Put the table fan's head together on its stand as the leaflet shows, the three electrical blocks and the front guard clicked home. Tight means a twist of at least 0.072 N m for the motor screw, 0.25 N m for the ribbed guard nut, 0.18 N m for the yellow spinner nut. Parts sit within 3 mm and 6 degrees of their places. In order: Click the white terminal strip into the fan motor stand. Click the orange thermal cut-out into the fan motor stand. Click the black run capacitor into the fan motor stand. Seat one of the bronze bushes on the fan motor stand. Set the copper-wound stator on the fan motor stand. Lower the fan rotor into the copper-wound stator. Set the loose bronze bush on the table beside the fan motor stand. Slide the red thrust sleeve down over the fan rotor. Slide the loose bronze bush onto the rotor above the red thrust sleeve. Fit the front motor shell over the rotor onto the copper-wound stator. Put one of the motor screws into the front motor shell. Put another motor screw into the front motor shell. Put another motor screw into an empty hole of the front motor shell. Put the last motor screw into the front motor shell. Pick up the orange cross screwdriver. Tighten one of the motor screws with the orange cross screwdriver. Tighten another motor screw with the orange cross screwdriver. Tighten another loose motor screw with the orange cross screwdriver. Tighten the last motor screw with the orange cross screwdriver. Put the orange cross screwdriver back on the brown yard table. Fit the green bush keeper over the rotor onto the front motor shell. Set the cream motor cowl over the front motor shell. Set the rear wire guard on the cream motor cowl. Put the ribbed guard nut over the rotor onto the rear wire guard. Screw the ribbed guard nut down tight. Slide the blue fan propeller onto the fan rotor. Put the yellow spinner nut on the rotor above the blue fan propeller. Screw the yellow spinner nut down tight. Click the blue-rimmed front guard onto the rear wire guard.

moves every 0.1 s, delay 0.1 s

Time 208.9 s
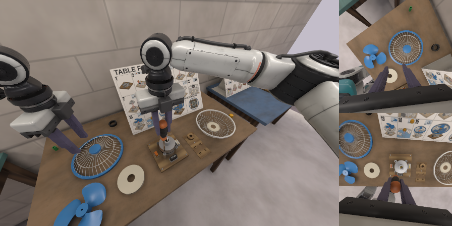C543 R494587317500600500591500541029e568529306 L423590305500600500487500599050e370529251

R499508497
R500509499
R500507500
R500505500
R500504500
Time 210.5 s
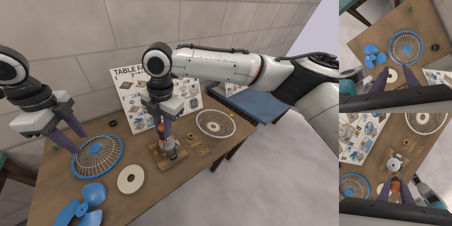C543 R494591317500600500567500425029e568529306 L423589305500600500486500599050e370528251

R501502500500556500500
R501502500499556500500
R502502500499556500500e501494499
R502502500499556500500
R501502499499556500500
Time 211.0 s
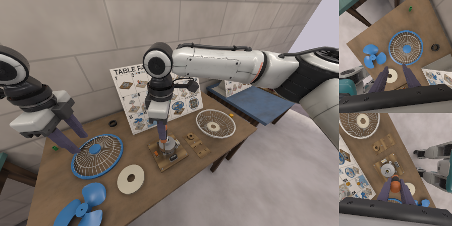C543 R494591317499600500469500405029e569526305 L423589305500600500487500599050e370529251

R501502499499555499500
R501502499499555499500e499493499
R501502498499556500500
R501502498500556500500
R500502498499556500500e500492498
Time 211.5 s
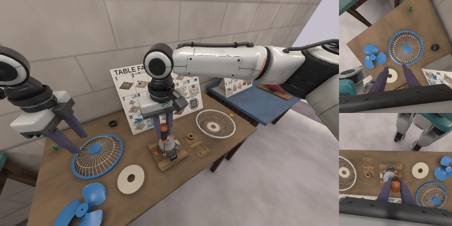C543 R495591317500600501405500468029e569524305 L423590305500600500486500599050e370529251

R500502499499556500500
R500502499499556500500
R500502499499555500500
R499502499499555500500e498492498
R499502499499556500500
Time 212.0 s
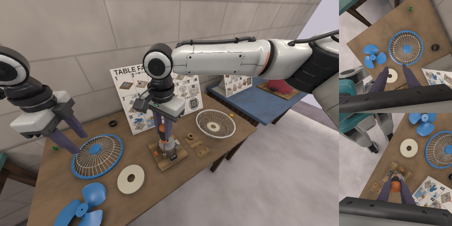C543 R495591317500600501424500565029e569520304 L423590305500600500486500599050e370529251

R499501499499552500500
R500498499500533500500
R500496499500508500500
R500495499499480500500e500500500
R500497500499459500500e502504501
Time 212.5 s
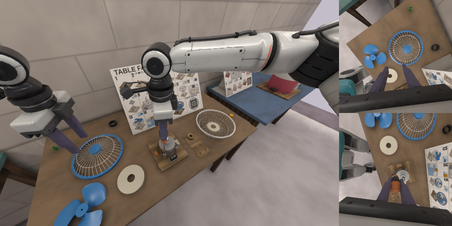C543 R494590316500600500483500598029e568517303 L423589305500600500486500599050e370529251

R501500501500449500500
R501500501500448500500
R501500500500448500500e502505501
R501500501500448500500
R500500500500447500500
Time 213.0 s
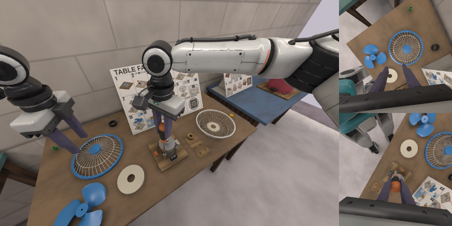C543 R495590317500600500413500549029e569520304 L423589305500600500487500599050e370529251

R500500500500447500500
R500500501500448500500e500505501
R500500501500448500500
R500499501500447500500
R500499501500447500500
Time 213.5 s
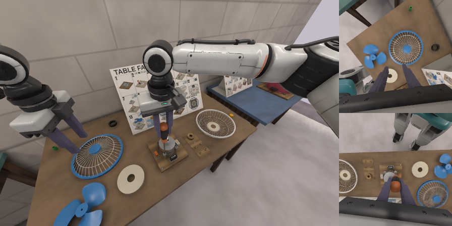C543 R495590317500600500411500454029e569524305 L423589305500600500486500599050e370528251

R500500500500448500500e499504501
R499500500500448500500
R499500500501447500500
R499500501501447500500e498504501
R499500500500448500500
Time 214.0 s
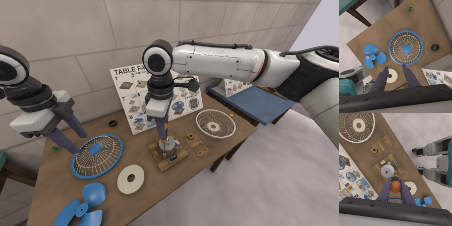C543 R495590317500600500500500400029e569528306 L423589305500600500487500599050e370528251

R499500500500448500500
R499500500500448500500e500502500
R500500500500447500500
R500499499500447500500
R500500499500448500500
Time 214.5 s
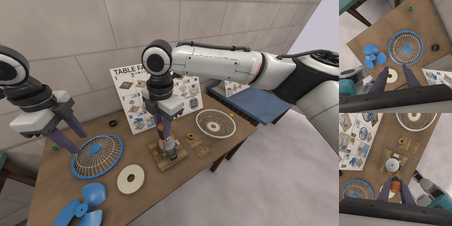C543 R494589317500600500578500437029e568529306 L423589305500600500486500599050e370528251

R499500499500448500500e498503501
R499500500500451500500
R500501500500469500500
R500504499500489500500
R500504500
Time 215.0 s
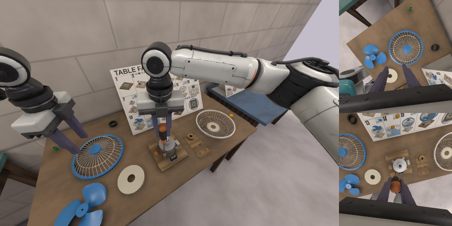C543 R494591317500600500599500517029e568532306 L423590305500600500486500599050e370529251

R500503500
hold
hold
R500502500500522500500
R500502501500544500500e502495499
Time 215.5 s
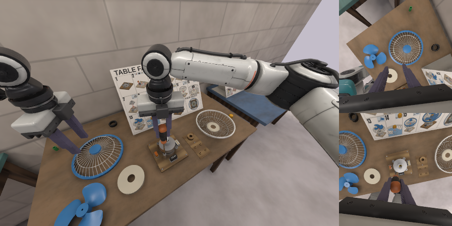C543 R494592317500600500599500515029e568533306 L423590305500600500487500599050e370529251

R501502501500552500500
R501502501500553500500
R501502500500554500500
R501502500500554500500e502495499
R501502500500553500500
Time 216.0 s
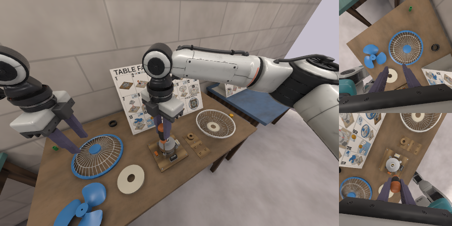C543 R494591317500600500568500427029e568531306 L423589305500600500486500599050e370529251

R501502500499553500500
R501502500499553500500
R501502500499554500500e501494499
R501502500500554499500
R501502499500553499500
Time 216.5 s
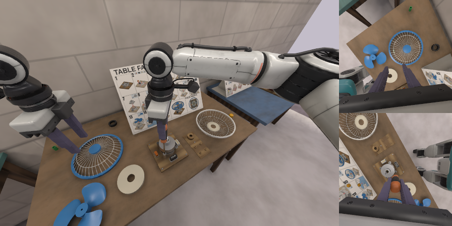C543 R494591317499600500476500403029e569528306 L423589305500600500486500599050e370528251

R501502499499553500500
R502502499499553500500
R501502499499553500500e500493499
R501502499499553500500
R500502498499553500500
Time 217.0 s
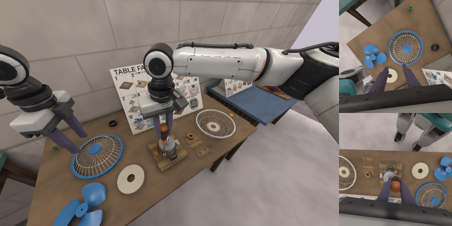C543 R495591317499600501406500467029e569525305 L423589305500600500487500599050e370529251

R500502498499553500500
R500502498499553500500e498494499
R500502499499553500500
R499502499499552500500
R499502499499552500500e498492498
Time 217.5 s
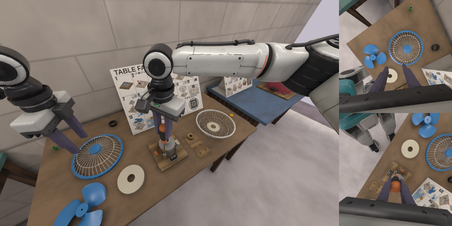C543 R495591317500600501427500568029e569522305 L423590305500600500487500599050e370529251

R499502499499553500500
R499501499499549500500
R500498499500531500500
R500496499500508500500
R500495499499480500500
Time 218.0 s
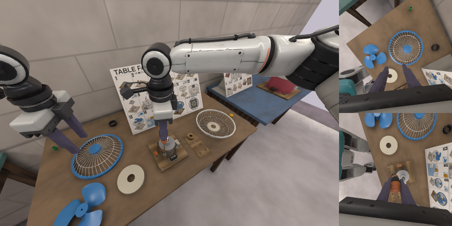C543 R494590316500600500483500599029e568518304 L423589305500600500486500599050e370528251

R500498500500458500500e502503501
R501500501500449500500
R501500501500448500500
R501500500500448500500
R501500500500447500500e501505501
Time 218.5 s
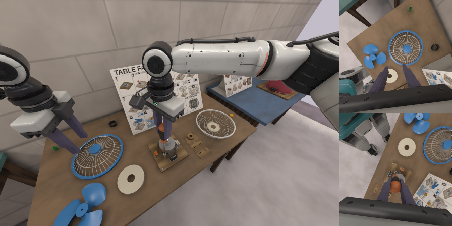C543 R495590317500600500418500557029e569521304 L423590305500600500487500599050e370529251

R500499500500447500500
R500499501500448500500
R500500501500448500500
R500500501500447500500e499504501
R500500500500447500500
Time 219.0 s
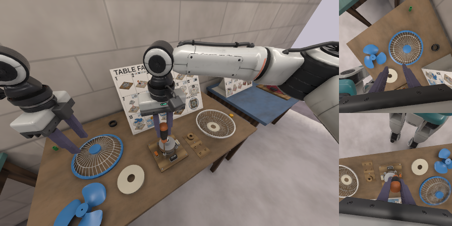C543 R495590317500600500407500463029e569525305 L423590305500600500487500599050e370529251

R499500500500448500500
R500500501500448500500
R500500501501447500500e500502500
R499500500501447500500
R499499500500448500500
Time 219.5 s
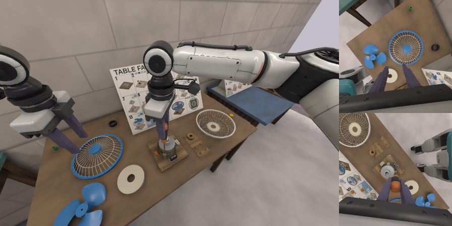C543 R494590317500600500490500400029e569528306 L423589305501600500486500599050e370529251

R499500500500448500500
R499500501500448500500e498503501
R500500500500447500500
R500500499500447500500
R499500499501448500500
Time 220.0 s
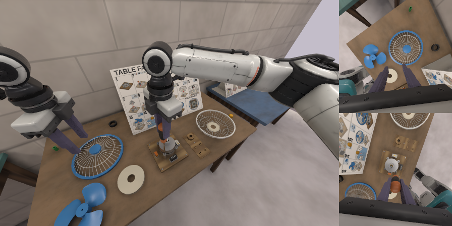C543 R494590317500600499571500430029e568531306 L423590305500600500487500599050e370529251

R499500500501448500500e499501500
R500500499500447500500
R500499499499451500500
R500501500500470500500
R499503500500489500500
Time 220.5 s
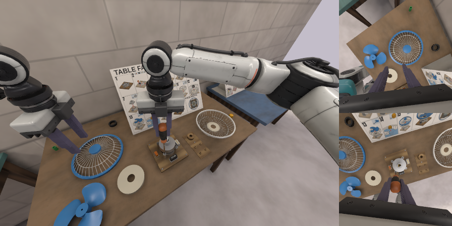C543 R494590317500600500599500517029e568533306 L423590305500600500486500599050e370529251

R500504500
R500503500
R500502500
hold
hold
R500502500500522500500e500498500
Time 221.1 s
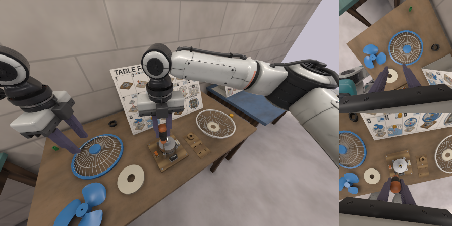C543 R494591317500600500598500519029e568533306 L423590305500600500487500599050e370529251

R500502500500544500500
R500502500500552500500
R501502501500553500500e503496499
R501502501500554500500
R501502500500554500500
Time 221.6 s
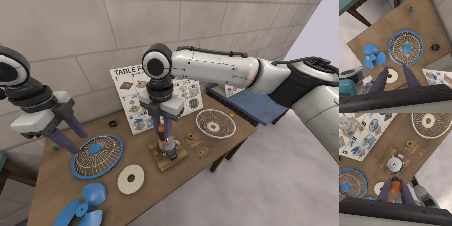C543 R494591317500600500581500442029e568532306 L423590305500600500486500599050e370528251

R501502500500553500500
R501502500500553500500e502494499
R501502500499553500500
R501502500499553500500
R501502500500554500500
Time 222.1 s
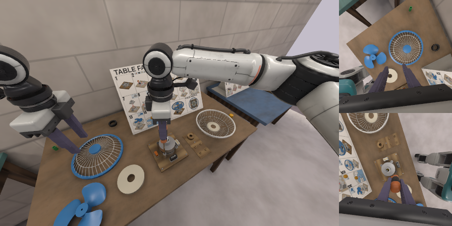C543 R494591317499600500496500400029e569529306 L423589305500600500487500599050e370529251

R501502499500554500500e501494499
R501502499499553500500
R501502499499553500500
R501502499499553500500
R501502499499553500500e500494499
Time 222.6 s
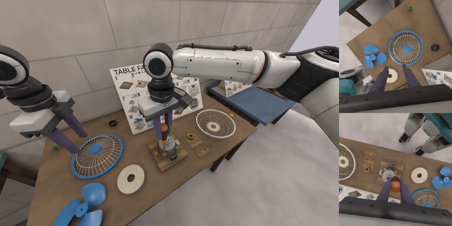C543 R495591317500600501410500457029e569527305 L423589305500600500487500599050e370529251

R501502499499553500500
R500502498499553500500
R500502498499553500500
R500502498499553500500e498493499
R500502499499554500500
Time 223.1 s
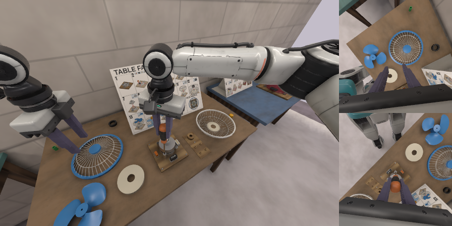C543 R495591317500600501410499543029e569524305 L423589305500600500487500599050e370529251

R499502499499554500500
R499502499499553500500
R499501499499549500500e499492498
R500498499500531500500
R500496499500508500500
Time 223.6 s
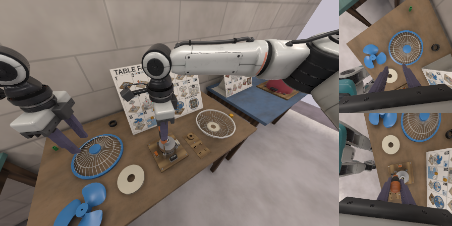C543 R494591317500600500481500598029e568520304 L423590305500600500487500599050e370529251

R500495499499480500500
R501497500499458500500
R501500501500449500500
R501500501500448500500
R500500500500448500500e501504501
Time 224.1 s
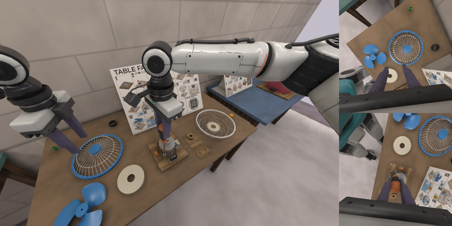C543 R495590317500600500424500565029e569523305 L423589305500600500486500599050e370529251

R500500500500448500500
R500500501500447500500
R501500501500447500500
R501500501500448500500e502503500
R500499501500448500500
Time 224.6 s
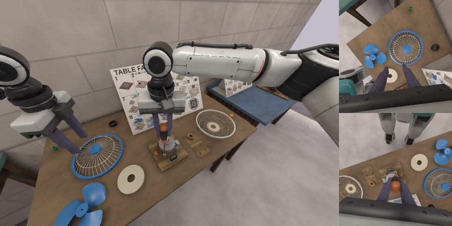C543 R495590317500600500402500482029e569526305 L423590305500600500487500599050e370529251

R499499501500447500500
R499500500500447500500
R500500500500448500500e499504501
R499500500500448500500
R499500500500448500500
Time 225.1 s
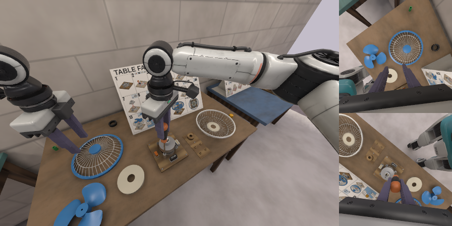C543 R495590317500600500461500408029e569529306 L423590305500600500486500599050e370529251

R499500500500447500500e501503500
R500500500500447500500
R500500500501448500500
R499500500500448500500
R499499500500447500500e499500500
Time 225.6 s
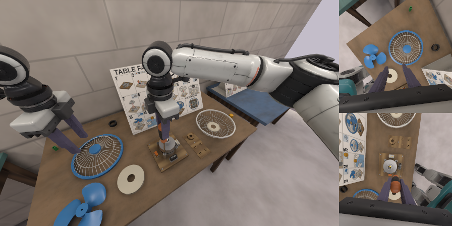C543 R494590317500600500556500417029e568531306 L423589305500600500487500599050e370529251

R499500500500447500500
R500500499500448500500
R500500499500448500500
R500500499500451501500
R499501500500469500500
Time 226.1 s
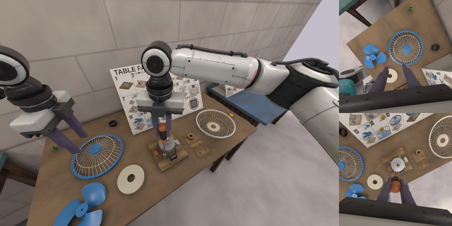C543 R494590317500600500600500509029e568533306 L423589305500600500486500599050e370529251

R500503500500489500500
R500504500e500499500
R500504500e500499500
Re500499500
hold
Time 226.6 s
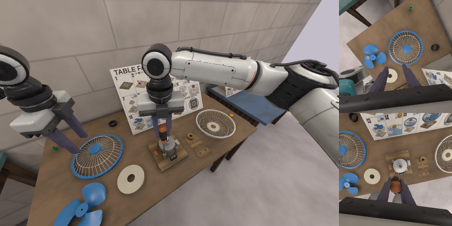C543 R494591317500600500598500518029e568533306 L423589305500600500487500599050e370529251

hold
hold
R500502500500522500500
R500502501500544500500
R500502501500552500500
R501502501500553500500e503496499
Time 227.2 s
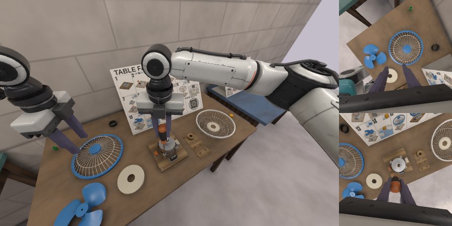C543 R494591317500600500599500487029e568533306 L423590305500600500487500599050e370529251

R501502500500554500500 Le500497499
R501502500500554500500
R501502500500553500500
R501502500500553500500
R501502500499553500500
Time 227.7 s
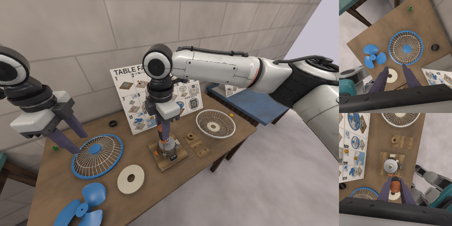C543 R494591317500600500544500410029e568531306 L423590305500600500487500599050e370528251

R501502500499553500500e502495499
R501502500499553500500
R501502499500553500500
R501502499500553499500
R501502499499554500500
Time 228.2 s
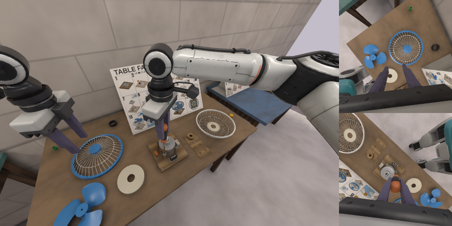C543 R494591317499600501449500414029e569529306 L423589305500600500487500599050e370528251

R501502499499554500500e502494499
R501502499499553500500
R501502499499553500500
R500502499499553500500
R500502498499553500500
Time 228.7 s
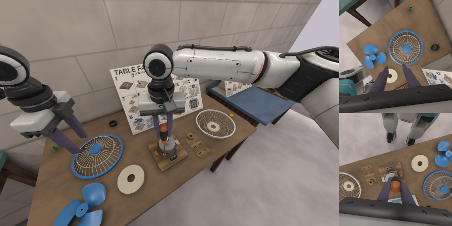C543 R495591317500600501400500506029e569527305 L423590305500600500487500599050e370528251

R500502498499553500500e499493499
R500502498499552500500
R500502499499552500500
R499502499499553500500
R499501499499550500500e500493498
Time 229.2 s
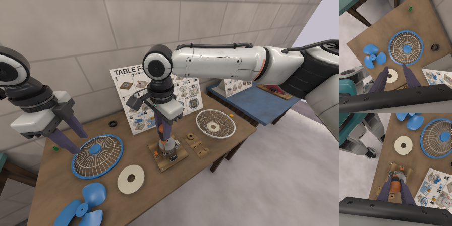C543 R494592317500600501441499581029e569524305 L423590305500600500487500599050e370528251

R500498499499531500500
R500496499499507500500
R500495499500480500500
R500497500500459500500
R501500500500449500500
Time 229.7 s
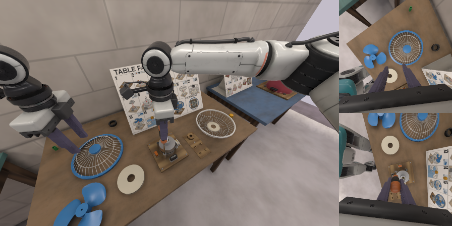C543 R494590316500600500472500596029e568522304 L423589305500600500486500599050e370528251

R501500500500447500500e501505501
R501500501500448500500
R500499501500448500500
R500500501500447500500
R500500501500447500500e500504501
